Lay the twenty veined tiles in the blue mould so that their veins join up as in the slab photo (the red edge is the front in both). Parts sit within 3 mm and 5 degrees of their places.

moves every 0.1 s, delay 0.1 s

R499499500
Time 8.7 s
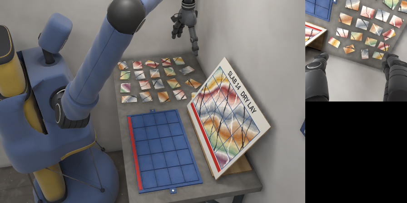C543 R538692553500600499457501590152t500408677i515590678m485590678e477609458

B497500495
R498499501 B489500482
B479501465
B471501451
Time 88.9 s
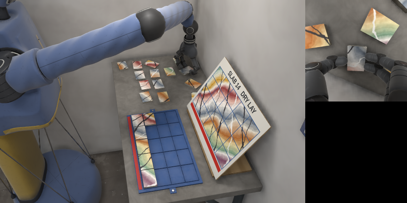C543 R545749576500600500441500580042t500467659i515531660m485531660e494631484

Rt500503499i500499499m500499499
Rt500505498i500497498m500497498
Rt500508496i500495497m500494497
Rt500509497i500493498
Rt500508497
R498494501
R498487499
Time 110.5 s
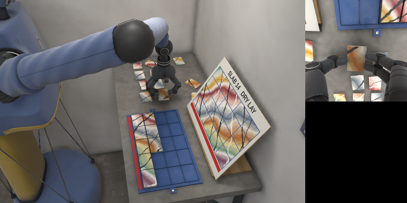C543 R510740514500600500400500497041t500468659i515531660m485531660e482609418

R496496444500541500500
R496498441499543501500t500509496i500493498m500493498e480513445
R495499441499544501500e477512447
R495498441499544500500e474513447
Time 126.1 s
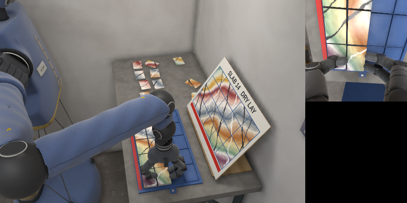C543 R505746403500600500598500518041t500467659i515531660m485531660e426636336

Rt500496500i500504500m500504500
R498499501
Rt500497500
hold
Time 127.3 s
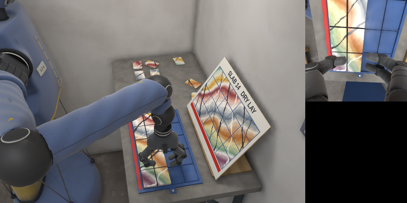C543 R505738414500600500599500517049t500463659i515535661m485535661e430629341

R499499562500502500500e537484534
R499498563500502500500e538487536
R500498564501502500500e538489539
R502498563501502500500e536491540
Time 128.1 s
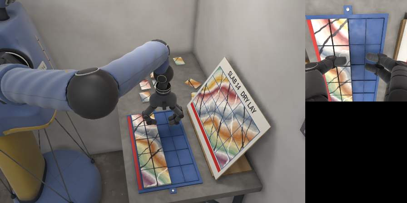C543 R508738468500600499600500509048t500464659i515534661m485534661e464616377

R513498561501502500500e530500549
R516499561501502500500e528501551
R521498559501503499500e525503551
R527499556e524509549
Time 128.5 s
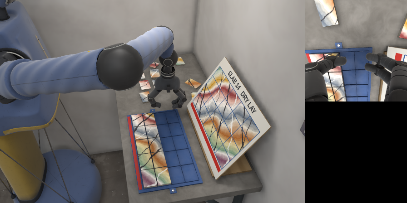C543 R514738494499600499600501506048t500464659i515534661m485534661e477614400

R535498549501502499500
R543499540501503499500
R548498529
R549499516501502499500e510507530
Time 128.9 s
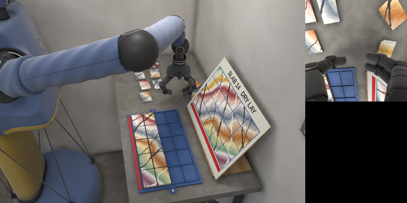C543 R529738515499600499600501502048t500464659i515534661m485534661e487617421

R543499504500503499500
R533499498500503498500
R521503496
R511507497500502499500
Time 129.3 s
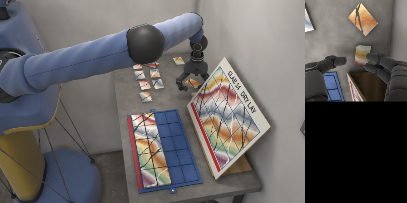C543 R548738519499600500600501498048t500464659i515534661m485534661e490620432

R504509499500502499500
R501508500
R499506500
R499503500
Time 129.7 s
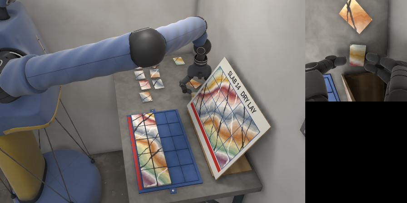C543 R551742518499600500600501496048t500464659i515534661m485534661e492623432

hold
R499499501500501500500
hold
hold
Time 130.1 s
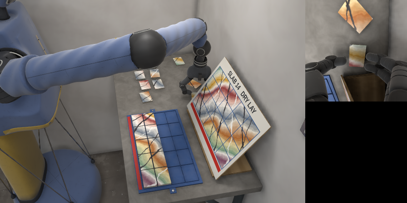C543 R551743518500600500600500496048t500464659i515534661m485534661e492624432

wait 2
R500501500
R502504500
R501507501e502505503
R499509501e502505503
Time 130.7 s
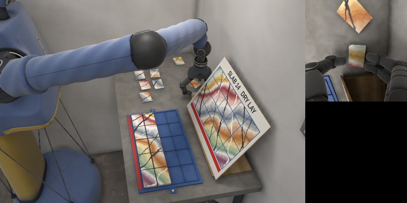C543 R551745518500600500600500495048t500464659i515534661m485534661e492624432

R499508501
R499506501500501499500
R499503501
hold
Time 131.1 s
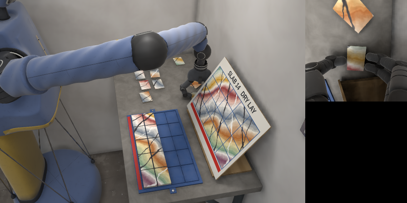C543 R552749518500600500600500495048t500464659i515534661m485534661e493626433

hold
Rt500504500i500496500m500496500
Rt500505500
Rt500504500i500495500m500495500
Ri500498500m500500499
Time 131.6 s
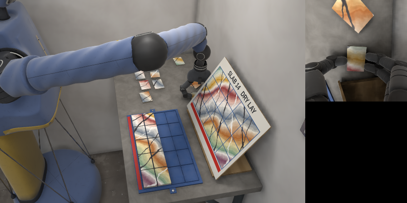C543 R552749518500600500600500494043t500467659i515532661m485532661e493626433

Rt500504499i500498499m500498499
Rt500507497i500496498m500496498
R499498500t500509496i500494497m500494498
R499493500
R497486501
R490478502500499500500t500509497
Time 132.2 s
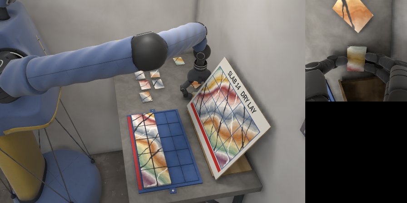C543 R552747518500600500600500494042t500467659i515531660m485531660e493626432

R480473502500498500500
R463478500500497500500e492485486
R449487496499497501500e491488479
R443495486499496501500
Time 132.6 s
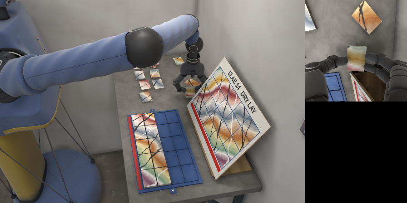C543 R540738518501600500600499498041t500468659i515531660m485531660e489619428

R443498475500496501500e494519453
R448499463500496501500e492526443
R455500452500495501500e484514443
R464499450500495501500e475490451
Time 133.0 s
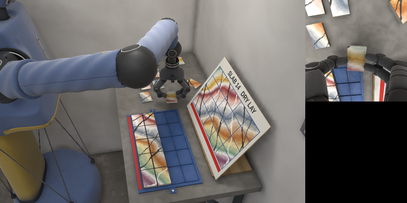C543 R517738505501600500600499504041t500468659i515531660m485531660e485623409

R473499452499496502500e474486458
R481499461499495502500e479495465
R488502471499495501500e486503472
R494506482499496501500e493505484
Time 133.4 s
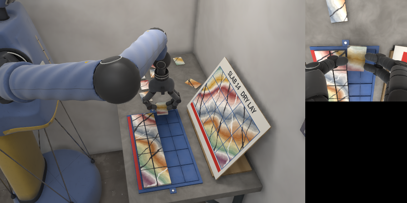C543 R506738486501600500599499512041t500468659i515531660m485531660e474619390

R497508491500497501500
R498509498500497501500
R499507500499498500500
R499504501
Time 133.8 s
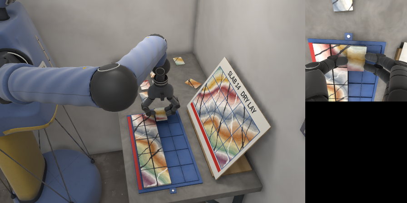C543 R505742482500600500599500516041t500468659i515531660m485531660e473621385

R499501501500499500500
hold
hold
hold
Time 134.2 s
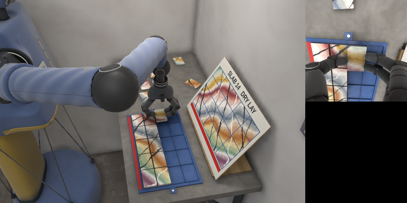C543 R505743482500600500598500517041t500468659i515531660m485531660e473622385

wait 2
R500501500
R500503499
R499504500
R499504501
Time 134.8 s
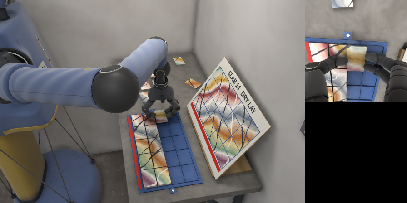C543 R505745482500600500598500517041t500468659i515531660m485531660e473623385

R499503501
R499501501
hold
R499499500
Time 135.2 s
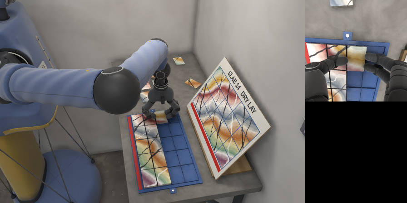C543 R505746482500600500598500517041t500468659i515531660m485531660e474624386

hold
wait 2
Rt500505498i500497499m500497499
Rt500501500i500499500m500499500
Rt500498500i500502500m500502500
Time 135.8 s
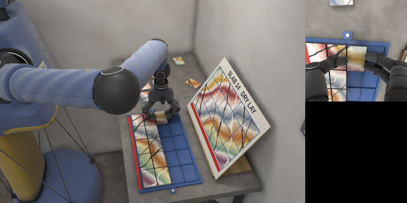C543 R505746482500600500598500517041t500468659i515531660m485531660e474624385

Rt500497500i500503500m500503500
Rt500496500i500504500m500504501
Ri500502500m500502500
hold
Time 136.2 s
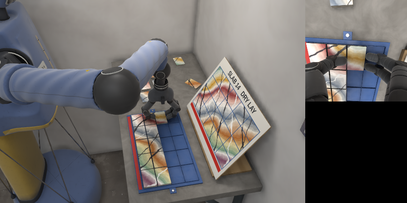C543 R505746482500600500598500517047t500464659i515534661m485534661e474624385

Rt500500499
R498496501
R498490501
R498484504500496499500
R496479510500490500500e498486506
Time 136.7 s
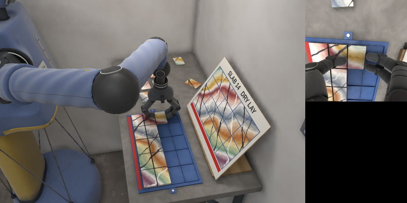C543 R505744482500600500598500518048t500464658i515535661m485535660e473624385

R493481520500480500500e502484515
R490489531500468500500e508488524
R488496538499458500500e513491532
R487498543500452500500e514491537
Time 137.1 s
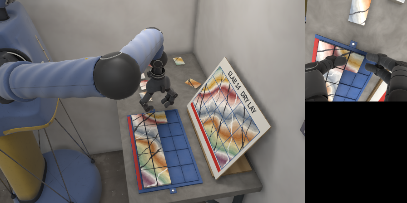C543 R502738492500600500585500553048t500464658i515535661m485535660e475617392

R485498545500450500500e514490538
R484498544500451500500e513492539
R484499545501450500500e510490540
R485499546501450500500
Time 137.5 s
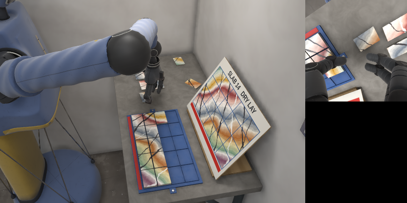C543 R497738511500600500526500597048t500464658i515535661m485535660e481612410

R485498545500450500500
R485499545500449500500e507492543
R486499543501450500500e504491541
R487499540501450500500e502491538
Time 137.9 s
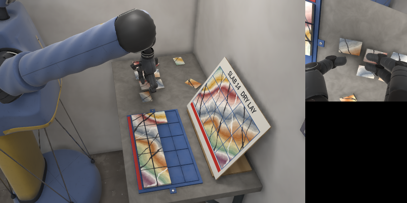C543 R491738530500600499452500588048t500464658i515535661m485535660e484607430

R488499533501450500500e500492533
R491500525501450500500e498492525
R495503516501452500500e498494518
R497508508501456500500e499497512
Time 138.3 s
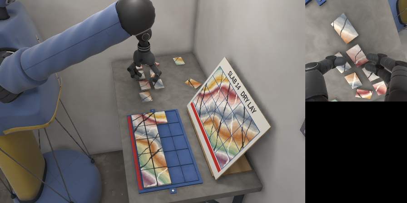C543 R487738543500600500405500531048t500464658i515535661m485535660e484602445

R498510503501464500500
R499509501500473499500
R499506501500483499500
R498503501500491500500
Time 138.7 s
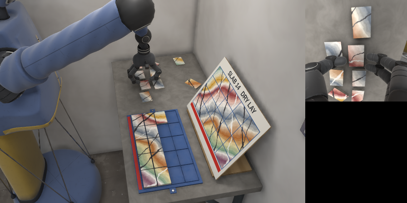C543 R487743544500600500402500481048t500464658i515535661m485535660e484601450

hold
hold
hold
hold
hold
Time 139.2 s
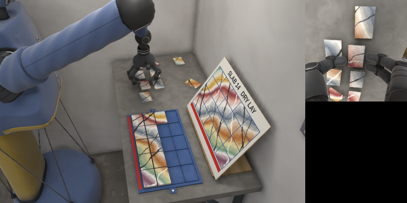C543 R486743544500600500403500477048t500464658i515535661m485535660e484601450

hold
R499505502
R499511502500501499500
R499512502
R499509501
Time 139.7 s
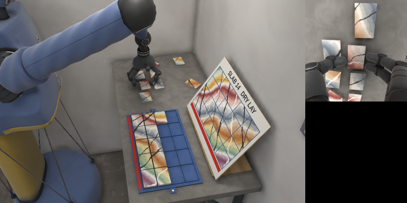C543 R486747545500600500403500477048t500464658i515535661m485535660e485603451

R499505500500500500500
hold
hold
Rt500504501i500495500m500495500
hold
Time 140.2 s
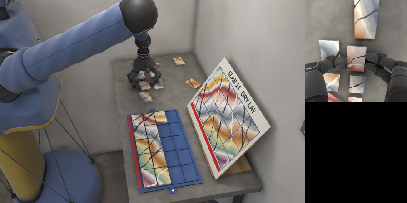C543 R486749545500600500403500477048t500464658i515535661m485535660e486605452

R499499501m500495500
Rt500501500i500499500m500499500
Rt500504499i500498499m500498499
Rt500505498i500497499
R499496501m500497499
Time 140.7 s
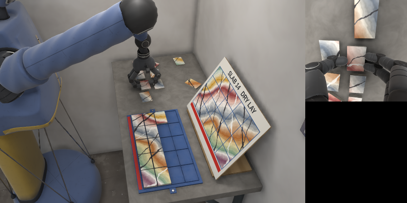C543 R486749545500600500403500477042t500467659i515531661m485531660e486605452

R499491501i500497499e496494498
R500483496t500505498e493489492
R502475489t500506498i500496499m500496499e491485483
R506475477e491487471
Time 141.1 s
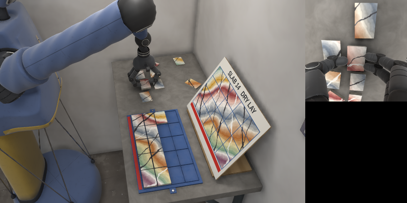C543 R487745544500600500403500477041t500467659i515531661m485531660e484602451

R510483464500501500500t500507497i500495498m500495498e492492461
R513492452e492497453
R515496446e491500449
R516498445499501500500t500508496i500493497m500493497e489502449
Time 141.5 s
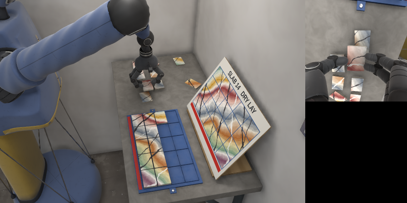C543 R491738529500600501402500478041t500468659i515531661m485531661e480597434

R516499443e487503448
R516499443499501500500e485504449
R515498443e483504450
R515498443499501500500e482505452
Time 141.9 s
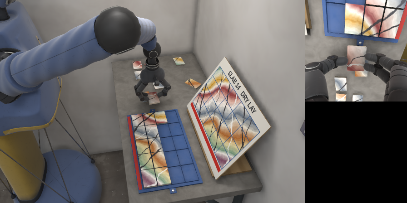C543 R498738504500600501402500479041t500468659i515531661m485531660e473598411

R516498443e481505454
R515498446499501500500e483515451
R513499450e489536447
R511500458499501500500e492538455
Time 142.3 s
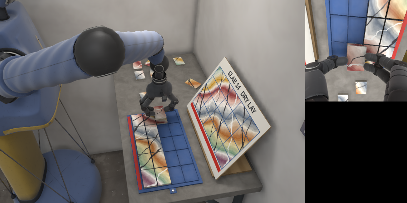C543 R504738479500600501402500480041t500468659i515531661m485531660e465602390

R509501469
R505502482499501499500
R502505492499501499500
R500507498
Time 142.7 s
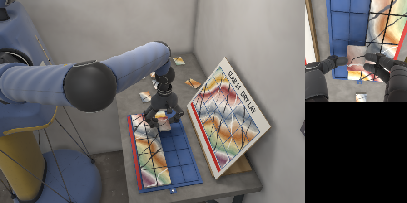C543 R508739464500600501402500481041t500468659i515531661m485531660e461612375

R500508500499501500500
R500506501
R499502501
hold
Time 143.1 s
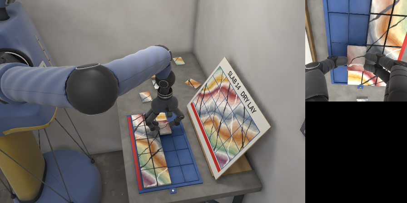C543 R509743463500600500402500483041t500467659i515531661m485531660e462614375

hold
R499499501
hold
hold
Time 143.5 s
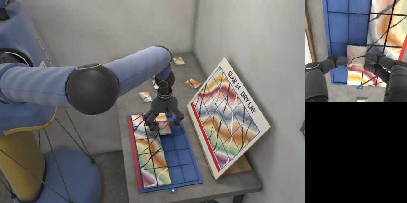C543 R509743463500600500402500483041t500467659i515531661m485531660e462614375

hold
R499501500
R499504500
R499506500
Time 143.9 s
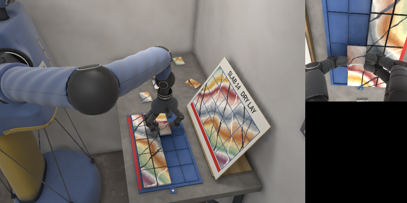C543 R509744463500600500402500483041t500467659i515531661m485531660e462615375

R499506501
R499504501
R499501501
hold
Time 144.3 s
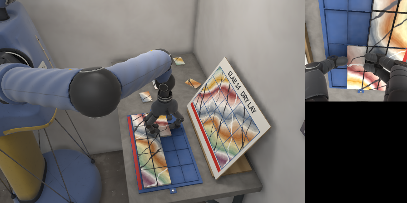C543 R509747463500600500402500483041t500467659i515531660m485531660e463616375

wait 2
R499500500t500505498i500497499m500497499
Rt500501500i500500501m500500501
Rt500498500i500502500m500502500
R499500501t500497500i500503500m500503500
Rt500496500i500504501m500504501
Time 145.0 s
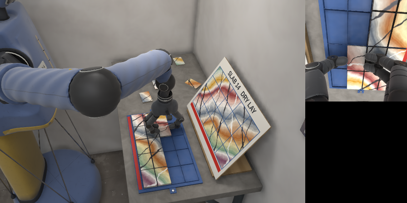C543 R509747463499600500402499483042t500467659i515531660m485531660e463617375

Ri500503501
Ri500503501m500503501
Ri500504501m500503501
R499497500m500504501
R499491501
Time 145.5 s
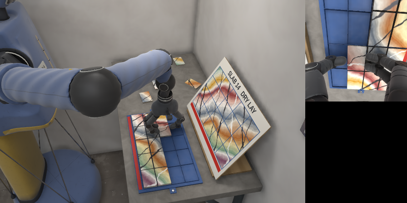C543 R509746463499600500402499483048t500463659i515534660m485534660e463617375

R497484506e497493501
R495478514i500499500m500499500e498487506
R491480527t500500499m500498499e505487515
R487488542t500501499e515491527
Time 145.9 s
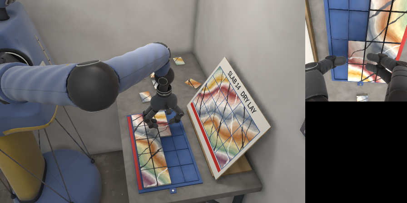C543 R508740467500600500401500483050t500463659i515536661m485536661e462613377

R483495554i500499499e522493538
R481498562500499500500e524493545
R480499565e525496549
R480499565e524498551
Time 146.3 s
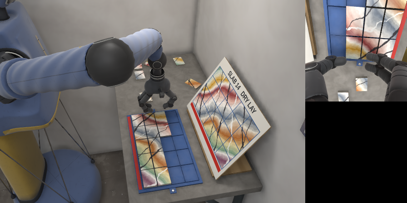C543 R501738491500600499402500482048t500464658i515535660m485535660e471608393

R480499564e521499552
R479499565501499500500e519500553
R480498564e517501555
R481498563e514501555
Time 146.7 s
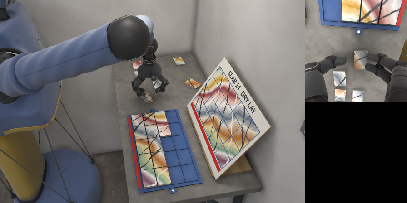C543 R493738519500600499402500481048t500464658i515534660m485535660e481606418

R480499564e512503557
R480499564501499500500e510505557
R480499561e507505555
R482499556e503503551
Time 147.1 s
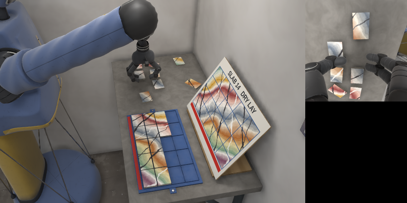C543 R485738547500600499402500481048t500464658i515534660m485535660e486606445

R485500546501499500500
R488501535
R493504522
R497507511
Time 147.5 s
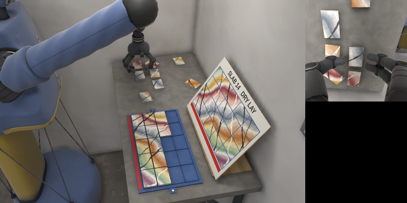C543 R480739565500600500402500480048t500464658i515534660m485535660e487607465

R498509505
R498509502500499500500
R499507501
R499503501
